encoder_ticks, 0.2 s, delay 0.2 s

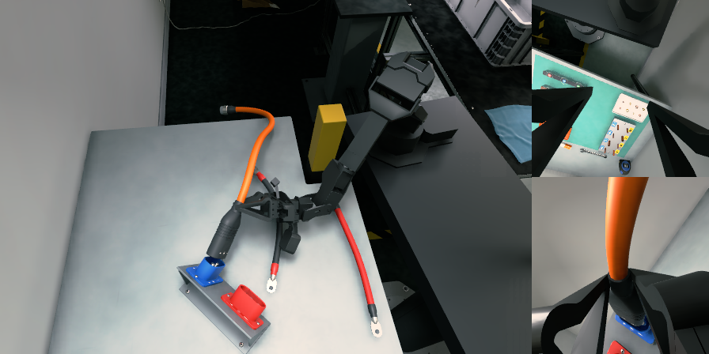R joints 34 31 107 -139 68 22, 598 -261 144, 98 -7 20, 9 -68 -73, 24. L joints 0 -19 89 -1 110 2, 301 471 300, 0 1 -100, -3 100 1, 66. Camera 651 110 835, -16 -53 -84, -97 25 2
2430,2401,3264,461,2823,2293,24,2052,1831,3065,2041,3296,2066,66

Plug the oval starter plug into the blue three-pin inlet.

2437,2411,3264,464,2823,2293,13,2052,1831,3065,2041,3296,2066,66
